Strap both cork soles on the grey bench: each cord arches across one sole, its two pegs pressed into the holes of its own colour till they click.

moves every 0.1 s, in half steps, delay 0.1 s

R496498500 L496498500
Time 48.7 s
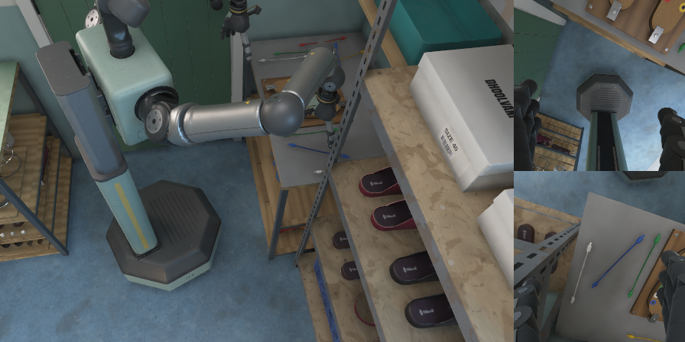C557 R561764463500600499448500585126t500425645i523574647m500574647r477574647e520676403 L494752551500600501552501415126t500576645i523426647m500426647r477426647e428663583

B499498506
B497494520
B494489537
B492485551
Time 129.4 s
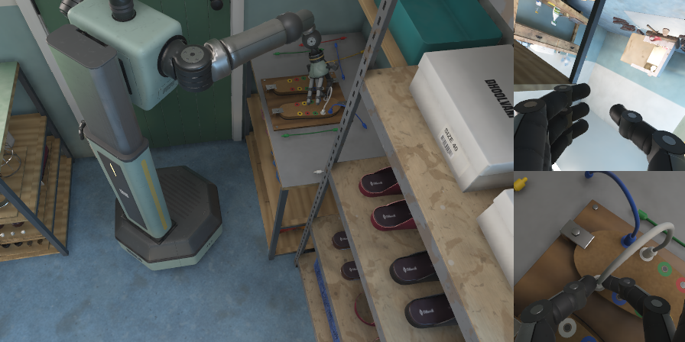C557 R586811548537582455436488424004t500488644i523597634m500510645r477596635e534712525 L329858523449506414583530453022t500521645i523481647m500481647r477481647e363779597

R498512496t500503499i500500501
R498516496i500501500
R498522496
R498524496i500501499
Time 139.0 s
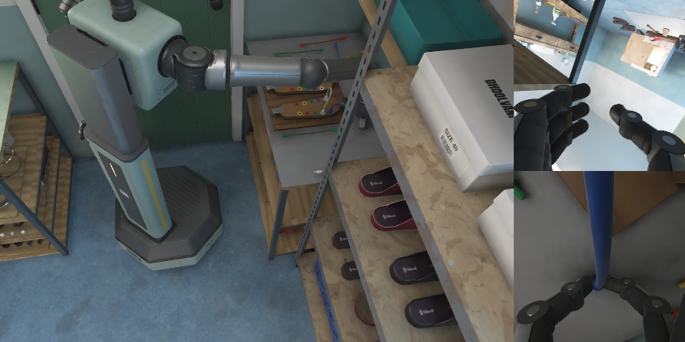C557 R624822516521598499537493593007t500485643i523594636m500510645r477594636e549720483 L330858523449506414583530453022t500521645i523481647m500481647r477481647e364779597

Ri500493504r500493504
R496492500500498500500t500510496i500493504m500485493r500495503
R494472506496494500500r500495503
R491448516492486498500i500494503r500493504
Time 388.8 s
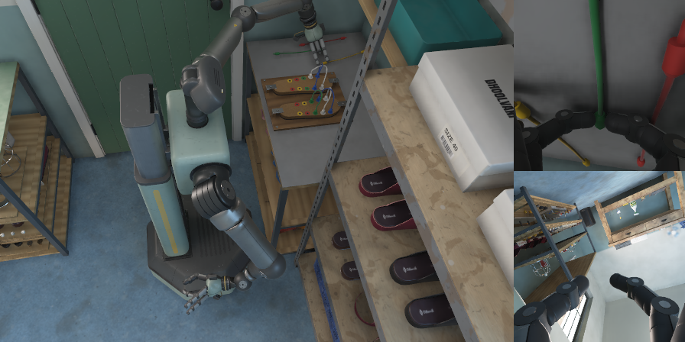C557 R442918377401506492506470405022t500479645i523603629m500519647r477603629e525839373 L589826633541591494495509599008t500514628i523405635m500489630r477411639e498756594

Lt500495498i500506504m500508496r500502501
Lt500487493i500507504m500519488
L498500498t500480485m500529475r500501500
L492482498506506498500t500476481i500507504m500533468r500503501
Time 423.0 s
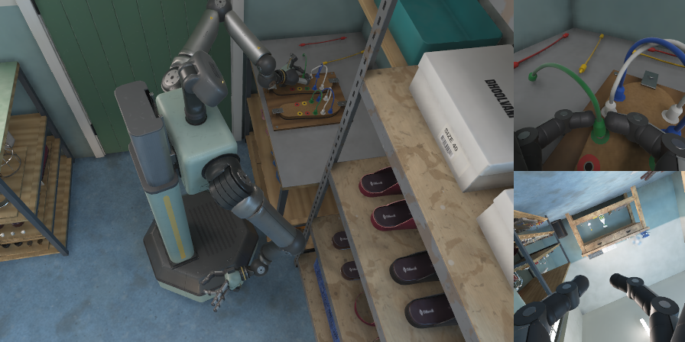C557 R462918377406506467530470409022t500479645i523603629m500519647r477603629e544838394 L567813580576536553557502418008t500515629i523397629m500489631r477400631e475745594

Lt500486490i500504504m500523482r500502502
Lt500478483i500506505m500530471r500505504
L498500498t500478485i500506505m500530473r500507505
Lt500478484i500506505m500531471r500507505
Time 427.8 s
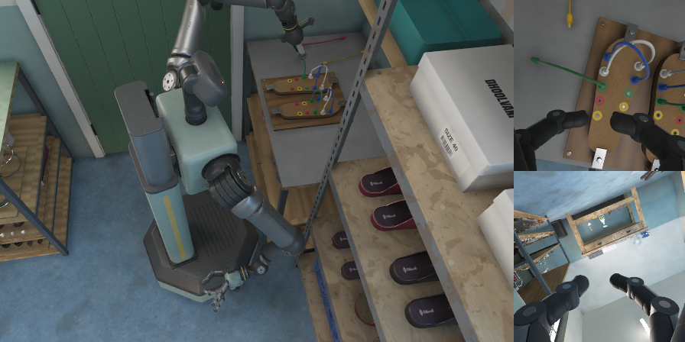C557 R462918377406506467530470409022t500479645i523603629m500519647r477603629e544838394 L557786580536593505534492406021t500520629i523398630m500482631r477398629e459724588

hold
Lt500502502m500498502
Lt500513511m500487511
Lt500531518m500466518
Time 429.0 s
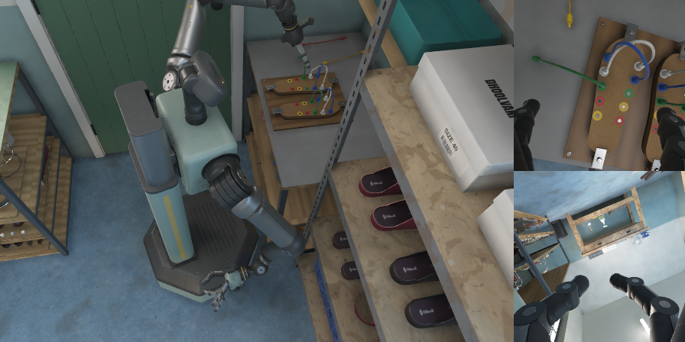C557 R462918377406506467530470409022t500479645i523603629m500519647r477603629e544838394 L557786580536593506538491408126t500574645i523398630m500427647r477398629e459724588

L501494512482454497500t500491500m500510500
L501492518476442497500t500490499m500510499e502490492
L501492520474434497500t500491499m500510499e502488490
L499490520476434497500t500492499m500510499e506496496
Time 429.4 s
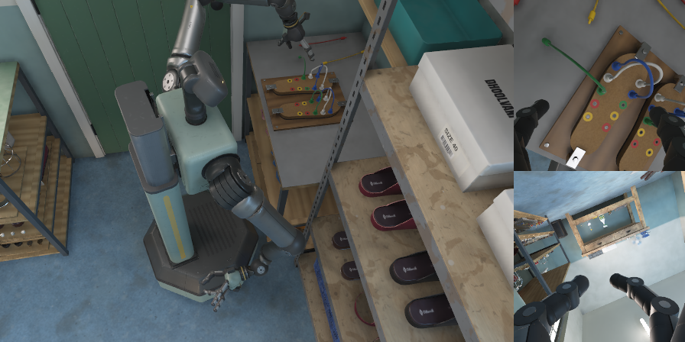C557 R462918377406506467530470409022t500479645i523603629m500519647r477603629e544838394 L558785584536593506566479428109t500565646i523398630m500438647r477398629e459724588

L501492522476432499500t500494500m500511500
L503494522476432499500t500494500m500511500e512498497
L503494522476432497500t500493500m500512501e508494494
L501492522476434497500t500492499m500512500e508496496
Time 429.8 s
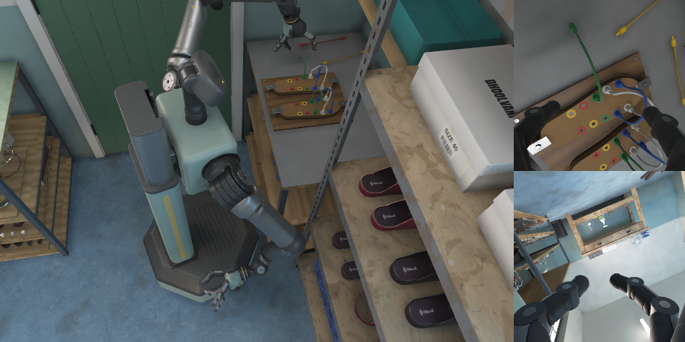C557 R463918377406506467530470409022t500479645i523603629m500519647r477603629e544838394 L559783589534594506593467482087t500557645i523398630m500452647r477398629e460723587

L499494522476432497500t500492500m500512500e512504499
L501496522476432497500t500492500m500512500e512498495
L503494524476432499500t500491500m500512500e512492491
L503492522478432499500t500491500m500512500e516496493
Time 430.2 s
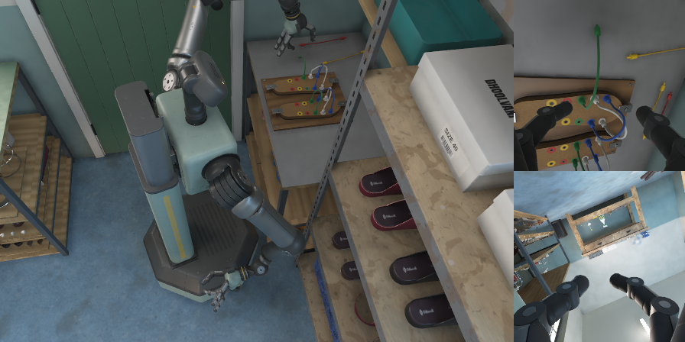C557 R462918377406506467530470409022t500479645i523603629m500519647r477603629e544838394 L559782595533594506588467536065t500548645i523398630m500466647r477398629e462722586

L503498522478430497500t500491500m500511500e516502497
L503500522478432497500t500491500m500505500e512496493
L501498524478432499500t500490500m500505500e516496493
L501498522478430499500t500489500e520504497
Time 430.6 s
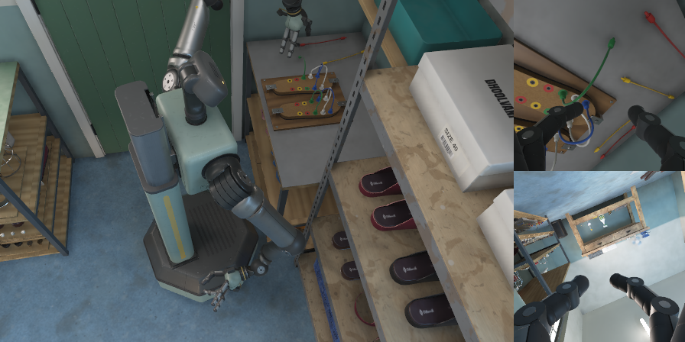C557 R462918377406506467530470409022t500479645i523603629m500519647r477603629e544838394 L560782600531595507556476579046t500539645i523398630m500475647r477398629e465722585

L501502522480432497500t500488500m500502500e518508499
L501504524480430497500t500498500m500502500e518500493
L503502522480430499500t500489497i500501501m500517494r500501501e520498491
L503502520482430499500t500498500i500499499m500500499r500500499e526504493
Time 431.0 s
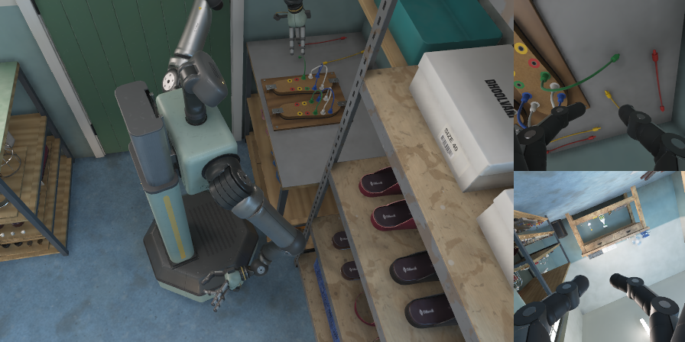C557 R462918377406506467530470409022t500479645i523603629m500519647r477603629e544838394 L561783605528596508507490599033t500530645i523398630m500480646r477398630e468722584

L503508520482430499500t500495500m500497501e524504493
L501510522482430499500t500497501e524500489
L501508522484430499500r500496496
L501510520486430499500t500498500r500496496e528506491
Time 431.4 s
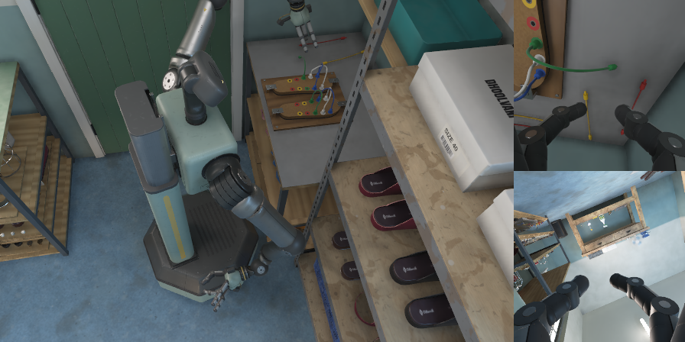C557 R462918377406506467530470409022t500479645i523603629m500519647r477603629e544838394 L561785610524597509456502590030t500525645i523399630m500478647r477401633e473723583

L503516520488430501500r500496496e531504485
L503518520488428501500r500496496e535508485
L501520518490426502500r500496496
L501524518492428502500r500496496e539514486
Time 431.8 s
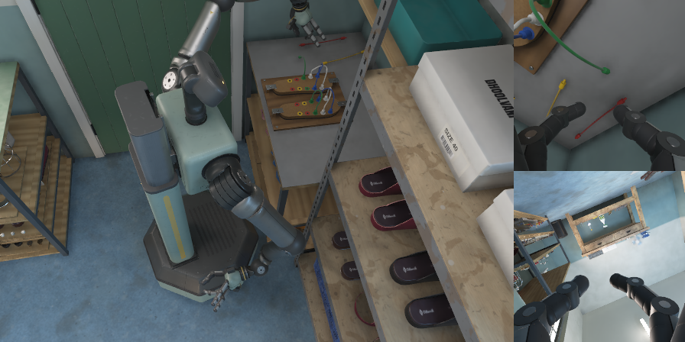C557 R462918377406506467530470409022t500479645i523603629m500519647r477603629e544838394 L562789614519597512420508559030t500525645i523399630m500477647r477401632e478724581

L501532518494430502500e543516486
L501538518496434502500e546526490
L501546518498446502500e540532496
L503550514500460502500r500496496
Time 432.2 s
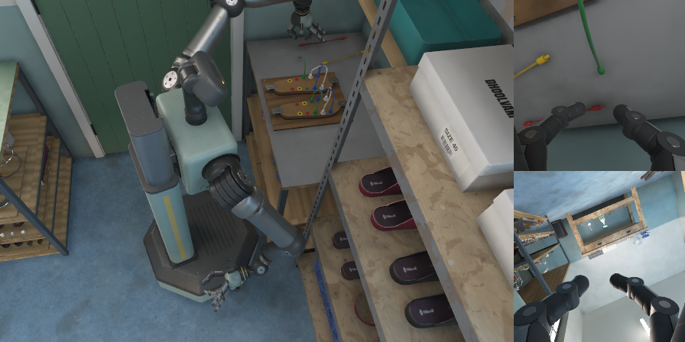C557 R462918377406506467530470409022t500479645i523603629m500519647r477603629e544838394 L562796619510598516401509512030t500525645i523399630m500477647r477401633e486728578

L502542510502476502500
L500530506500490500500
L498514502r500496496
L496504500500500500500
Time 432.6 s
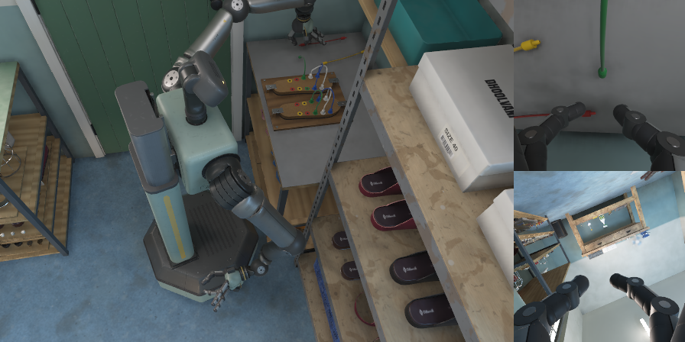C557 R462918377406506467530470409022t500479645i523603629m500519647r477603629e544838394 L563805621507598517400508497030t500525645i523399630m500477647r477402633e490734579

hold
Lr500496496
L498500496
L499514486502500500500
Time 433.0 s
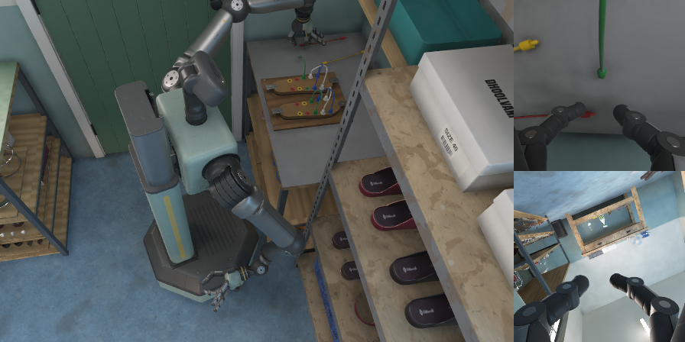C557 R462918377406506467530470409022t500479645i523603629m500519647r477603629e544838394 L563805621507598517400508497030t500525645i523399630m500477647r477402633e490734579

L499526474504502500500
L501532468r500494494
L501526472502502500500
L499516482r500496496
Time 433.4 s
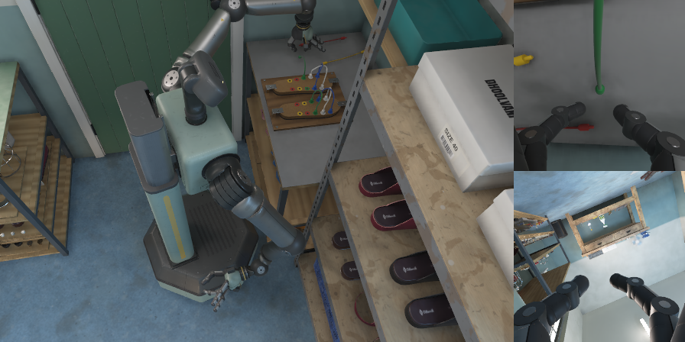C557 R462918377406506467530470409022t500479645i523603629m500519647r477603629e544838394 L563811615507598519400507498030t500525645i523399630m500477647r477401633e488735582

Lr500496496
hold
Lr500496496
L500500500
L500512502
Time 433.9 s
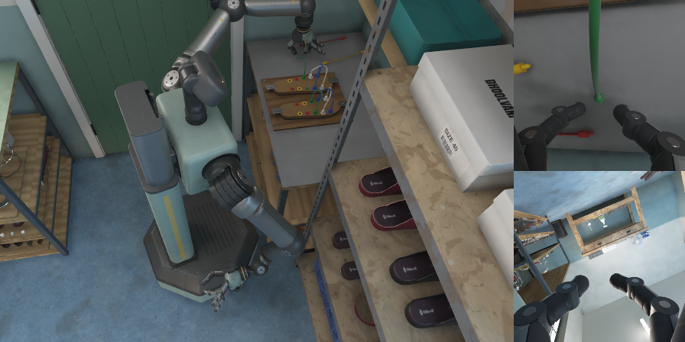C557 R462918377406506467530470409022t500479645i523603629m500519647r477603629e544838394 L563812615507598519400507498030t500525645i523399630m500477647r477402633e488735582

L500524504500500498500t500498500m500502500
L500530504t500496499i500499499m500506498r500496496
L500526504t500499500m500502500
L500516502t500499500m500502500
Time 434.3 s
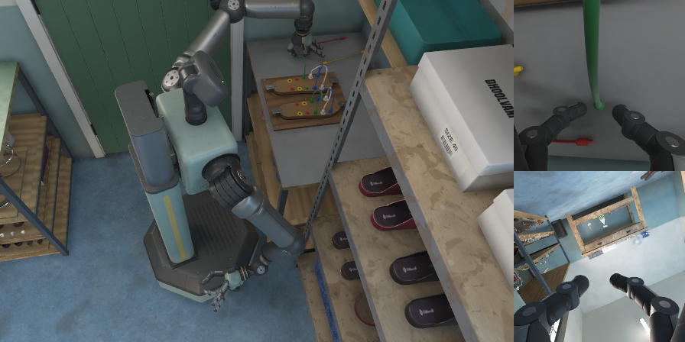C557 R462918377406506467530470409022t500479645i523603629m500519647r477603629e544838394 L564817615508598519400508498025t500523645i523399631m500480646r477402633e487738583

L500508502t500492497i500500499m500512496r500497497
L498504500t500499500i500498498m500501500r500495496
Lt500496499i500498498m500506498r500496496
Lt500502501i500496496m500494502
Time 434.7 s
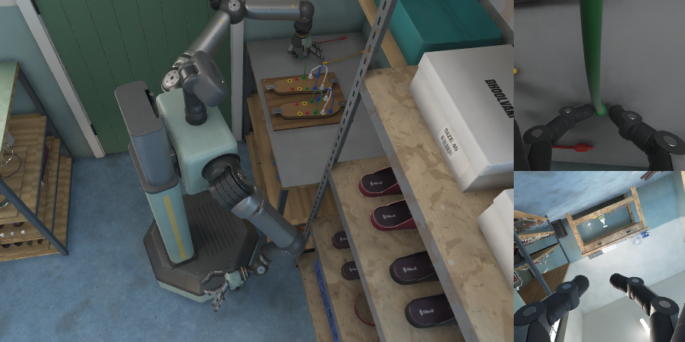C557 R462918377406506467530470409022t500479645i523603629m500519647r477603629e544838394 L564820616508598519400508498016t500519644i523401632m500485645r477401632e488739584

Lt500501501i500497497m500499501r500496497
Lt500498501m500502501
Lt500497501m500503501
Lt500496500m500504500
Lt500495500m500504500
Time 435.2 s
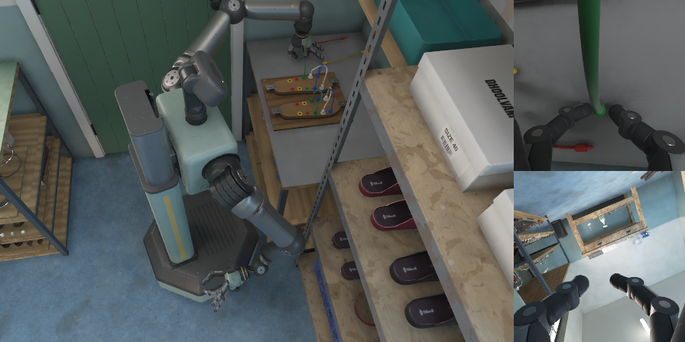C557 R462918377406506467530470409022t500479645i523603629m500519647r477603629e544838394 L564820616508598519400508498015t500518645i523401633m500486646r477398630e488739584

Lt500495500m500505500
Lt500495500
Lt500496498m500508497r500501501
Lt500486493i500499499m500523487r500505504
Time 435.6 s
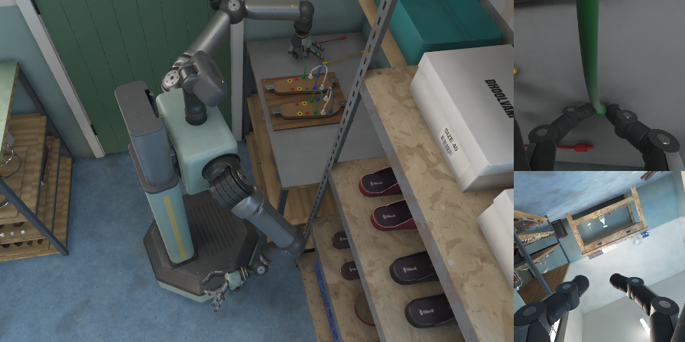C557 R462918377406506467530470409022t500479645i523603629m500519647r477603629e544838394 L564820616508598519400508498010t500515645i523401633m500488647r477397629e488739584

Lt500477487i500502502m500536476r500506505
Lt500474485i500505504m500537474r500506505
Li500506504m500537475r500506505
Lt500475486i500506504r500506505
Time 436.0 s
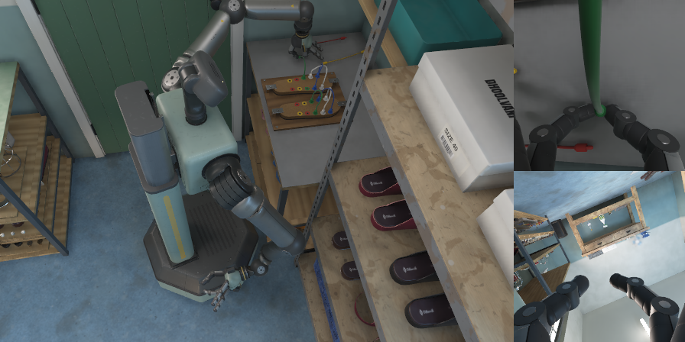C557 R462918377406506467530470409022t500479645i523603629m500519647r477603629e544838394 L564820616508598519400508498006t500513644i523405636m500490646r477403634e488739584

Li500505503r500507505
Li500507504r500507505
L500494498i500507504r500504503
L502474494500508500500i500507504r500504502
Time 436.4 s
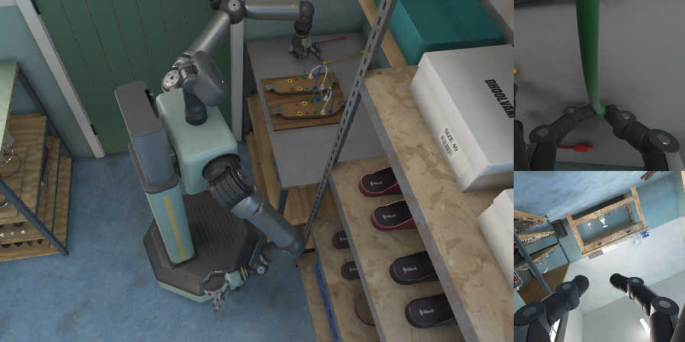C557 R462918377406506467530470409022t500479645i523603629m500519647r477603629e544838394 L564820616508598519400508498006t500513644i523412640m500490646r477410640e488739584

L507452488500520500500i500506503r500501501
L511432480502536502500e505460474
L517418473506552504500i500504502r500502501
L521422467510564504500i500504502r500501500
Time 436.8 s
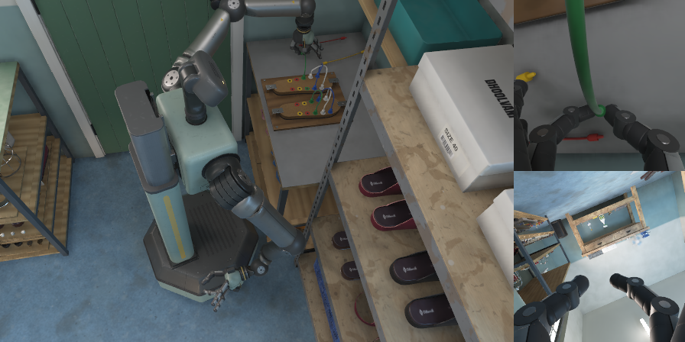C557 R462918377406506467530470409022t500479645i523603629m500519647r477603629e544838394 L566808613510598518402507519006t500513644i523419644m500490646r477412641e488731579

L520434465512568505500
L519446467512570505500r500502501
L517452467514570505500t500476487i500501500r500504502
L516458465514572503500
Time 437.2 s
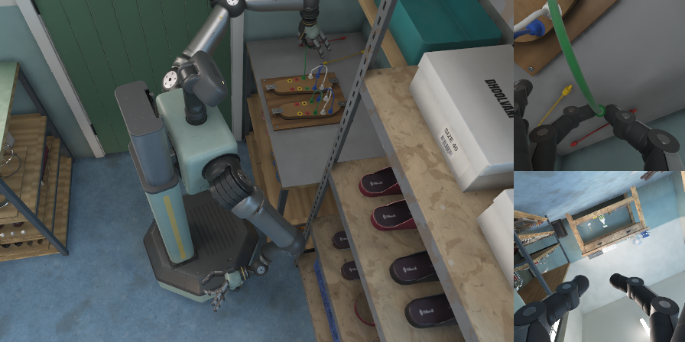C557 R462918377406506467530470409022t500479645i523603629m500519647r477603629e544838394 L571795606516597520424500565006t500513644i523422645m500490646r477414642e487723574

L512462462514572503500e483468485
L508468464514572501500r500503502e478472491
L508472462514572501500e476488505
L504476462514572499500e473496515
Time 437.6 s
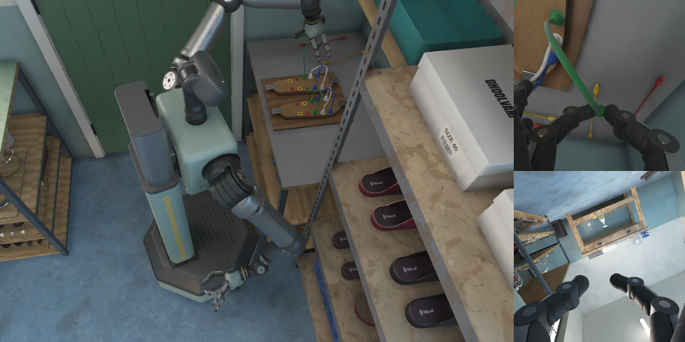C557 R462918377406506467530470409022t500479645i523603629m500519647r477603629e544838394 L574787598525595519469489595006t500513644i523423645m500490646r477418644e481718573

L502480462514572497500r500501500e469502523
L498482462516572495500r500499499e465502523
L496488462518570495500e467508525
L494492462520570495500r500501500e469512525
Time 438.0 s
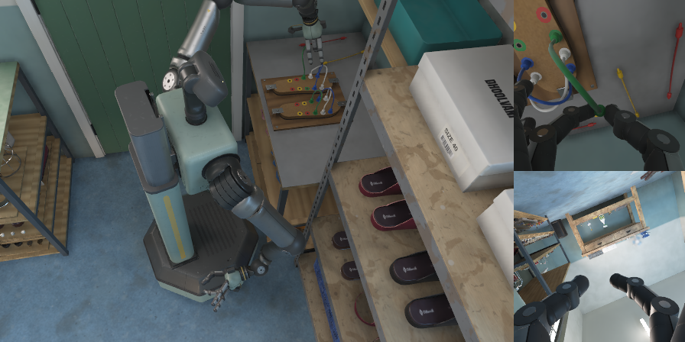C557 R462918377406506467530470409022t500479645i523603629m500519647r477603629e544838394 L575784590534593514516480597006t500513644i523423645m500490646r477420644e476718577

L494494462522570495500
L490496460524570495500e471508521
L488500461526568495500r500502501e477514523
L488506461528568497500
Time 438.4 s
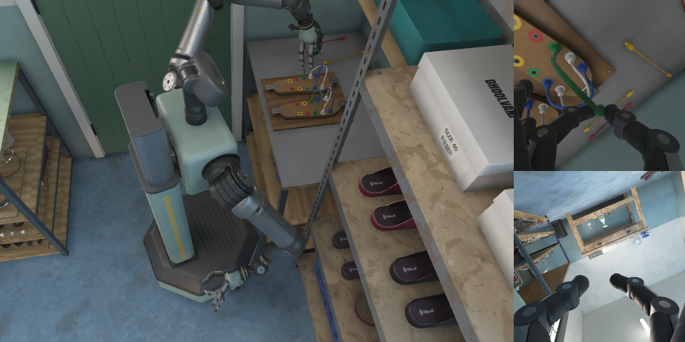C557 R463918377406506467530470409022t500479645i523603629m500519647r477603629e544838394 L574783582543590509560464571006t500513644i523423645m500490646r477421645e468719582

L488510463532566497500
L488510463534564499500
L486512463536564502500
L485518465540562504500
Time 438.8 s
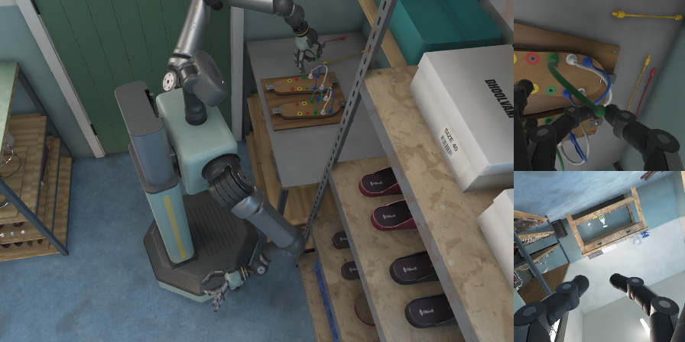C557 R462918377406506467530470409022t500479645i523603629m500519647r477603629e544838394 L572785573549587507586451516006t500513644i523423645m500490646r477422645e464720584

L485520469542560506500e508498494
L487522469546558508500
L487524471546554510500
L487528473549554514500
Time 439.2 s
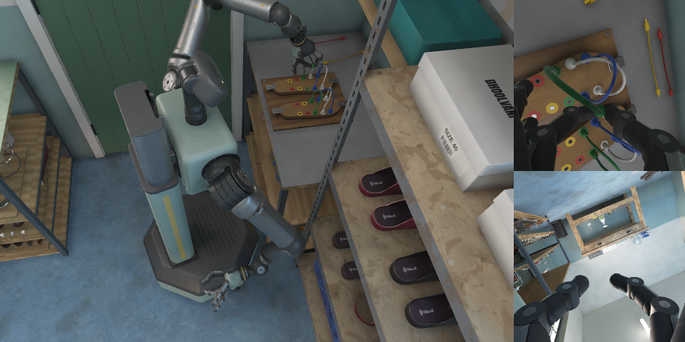C557 R462918377406506467530470409022t500479645i523603629m500519647r477603629e544838394 L569790566548587513583459462006t500513644i523423645m500490646r477422645e466717581

L487530477551552516500
L487536481551548520500
L489538484549544520500e549492468
L491540488539536518500e547504478
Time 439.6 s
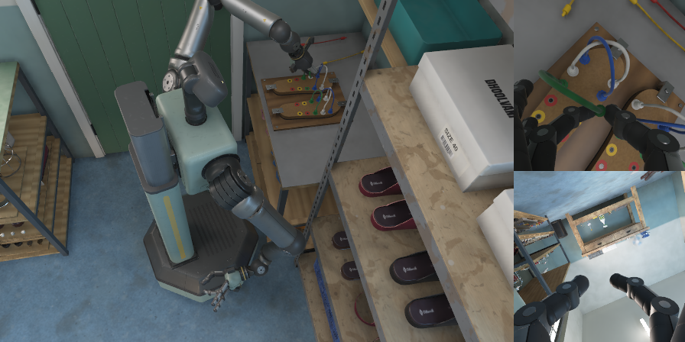C557 R462918377406506467530470409022t500479645i523603629m500519647r477603629e544838394 L567797562544585529564492424006t500513644i523423645m500490646r477422645e474713574

L492542492529528513500
L494538498518516507500
L496530500508508502500
L498516500
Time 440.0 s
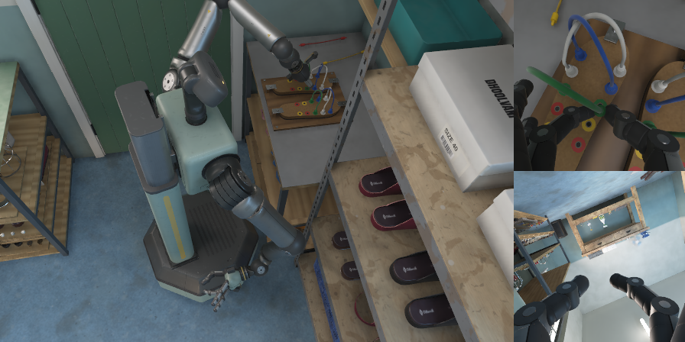C557 R462918377406506467530470409022t500479645i523603629m500519647r477603629e544838394 L566806560543582537549513414006t500513644i523423645m500490646r477422645e480715571

L498506500
hold
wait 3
L498496502
hold
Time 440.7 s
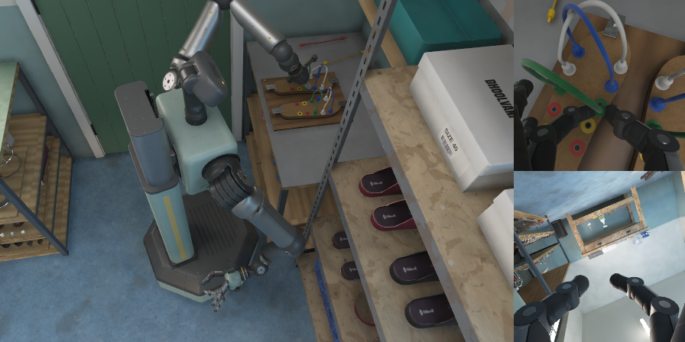C557 R462918377406506467530470409022t500479645i523603629m500519647r477603629e544838394 L566807560543582537549513414006t500513644i523423645m500490646r477422645e480715571

hold
hold
L500500502t500470482m500544465
L502504502t500469481m500546463
L504508504500502498500
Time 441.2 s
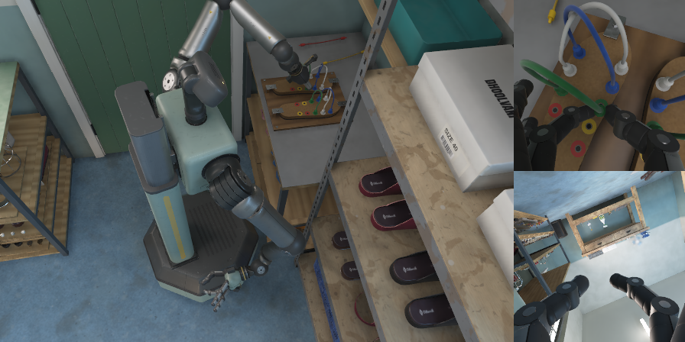C557 R462918377406506467530470409022t500479645i523603629m500519647r477603629e544838394 L566807561543582537549513414006t500513644i523423645m500490645r477422645e480715572

L504508504e506514510
L502508506e508516510
L502508504e510514506
L500508500e510514506
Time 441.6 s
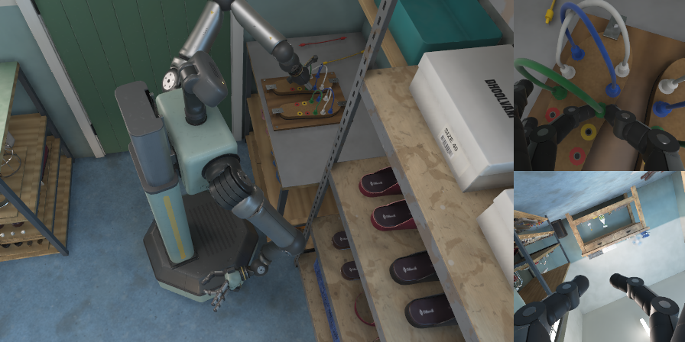C557 R462918377406506467530470409022t500479645i523603629m500519647r477603629e544838394 L567809562544582536548512413005t500513644i523423645m500490645r477422645e481717573

L498510500e510516508
L498510500e508514506
L498508500
L498508500
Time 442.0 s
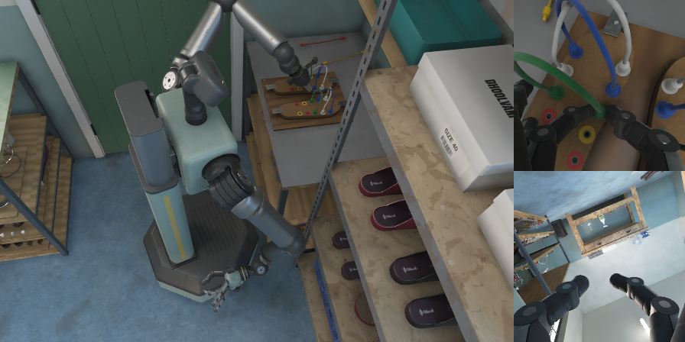C557 R462918377406506467530470409022t500479645i523603629m500519647r477603629e544838394 L567812562544582536548512413005t500513644i523423645m500490645r477422645e482720575

L498508500
L498512500
L498514500
L498510500
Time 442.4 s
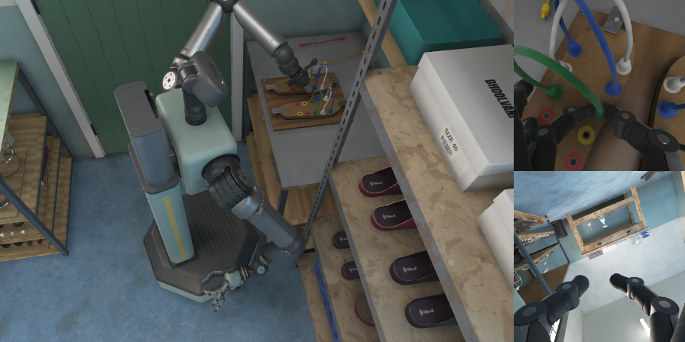C557 R462918377406506467530470409022t500479645i523603629m500519647r477603629e544838394 L567813562545582537548512413005t500513643i523423645m500490645r477422645e483721575

L498508500
hold
hold
L498512500t500466478m500549457
L498518500t500464475m500551452
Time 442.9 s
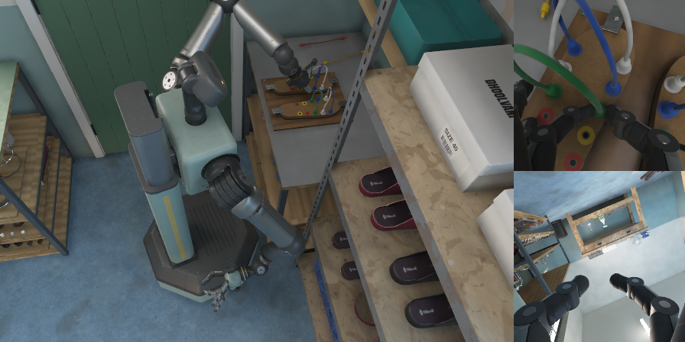C557 R462918377406506467530470409022t500479645i523603629m500519647r477603629e544838394 L567813562545582537548512413005t500513643i523423645m500490645r477422645e483721575

L500522500m500551451
L498524502500500502500
L498526502
hold
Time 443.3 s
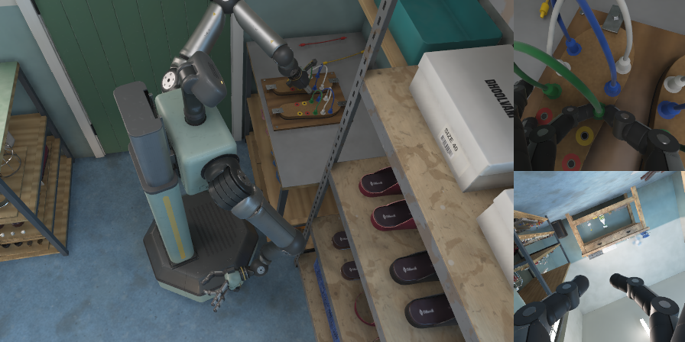C557 R462918377406507467530470409022t500479645i523603629m500519647r477603629e544838394 L567814562546581537549512413005t500512643i523423645m500489645r477422645e484722575

hold
L498512502
L498502502t500472483m500544467
L498500502t500490495m500518492
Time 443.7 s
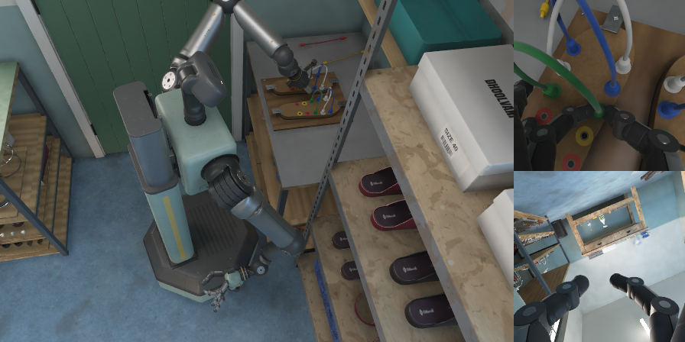C557 R462918377406506467530470409022t500479645i523603629m500519647r477603629e544838394 L567814562545581537549512413005t500512642i523423645m500489645r477422645e484722575

Lt500500499m500500501
L498500500t500501500
Lm500500499
Lt500501500m500500499
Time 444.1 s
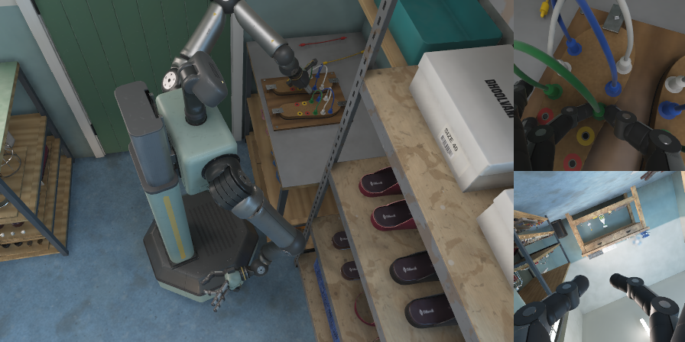C557 R463918377406506467530470409022t500479645i523603629m500519647r477603629e544838394 L567814562544582537548513413010t500513643i523423645m500486647r477422645e484722575

L498498500
L496488502
L496480504t500499501i500475485m500509497r500476484
L496482504t500487495i500480488m500526487r500480488
Lt500476488i500489494m500538475r500489494
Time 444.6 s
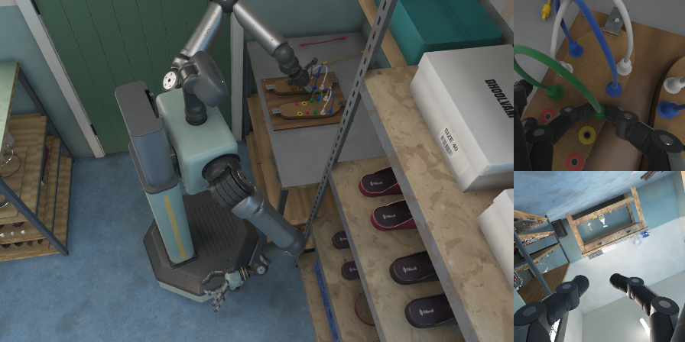C557 R462918377406506467530470409022t500479645i523603629m500519647r477603629e544838394 L567811562544582537548513413009t500515643i523412640m500489645r477412640e482720575

Lt500474486i500507504m500536475r500507504
Lt500480490i500507504m500527483r500507505
Lt500485494i500507504m500521489r500507504
Lt500489496i500506504m500515493r500507504
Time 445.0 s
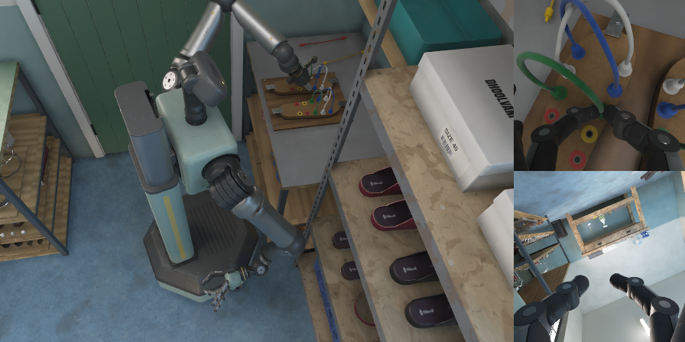C557 R462918377406506467530470409022t500479645i523603629m500519647r477603629e544838394 L567811562544582537548513413001t500513643i523412639m500494644r477411639e482720575

Lt500493498i500503502m500510496r500505503
Lt500497500i500499500m500504499r500499500
Lt500498499i500494497m500503499r500494496
L498504500t500497499i500492495r500492495
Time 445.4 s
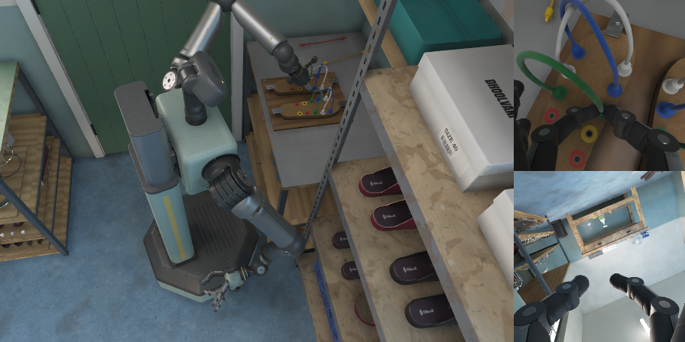C557 R462918377406506467530470409022t500479645i523603629m500519647r477603629e544838394 L567811562544582537548513413003t500514644i523414641m500493645r477414641e482720575

L496508500i500493495r500492495
L496514502i500494496r500494496
L496520502r500496497
L496524502i500497498r500496497
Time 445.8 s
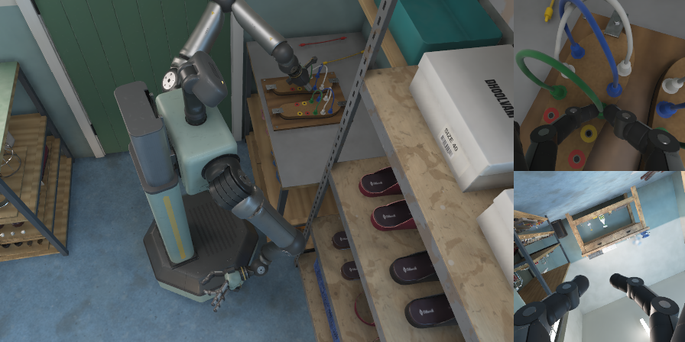C557 R462918377406506467530470409022t500479645i523603629m500519647r477603629e544838394 L567812562545581537548512413003t500513644i523405635m500492645r477405636e482721576

L496524502i500498498m500505499
L498524504i500497498r500494495
hold
Lt500496499m500510496
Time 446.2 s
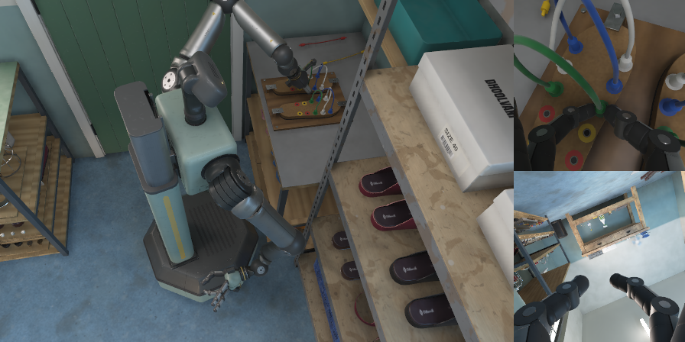C557 R462918377406506467530471409022t500479645i523603629m500519647r477603629e544838394 L566814562545582537548512413007t500513643i523404635m500489646r477403634e483722576

Lt500495499m500511496
Lt500494498i500501501m500512495r500498498
L500514506t500493498m500514494
L500516506
L500518506t500492498m500516494r500497498
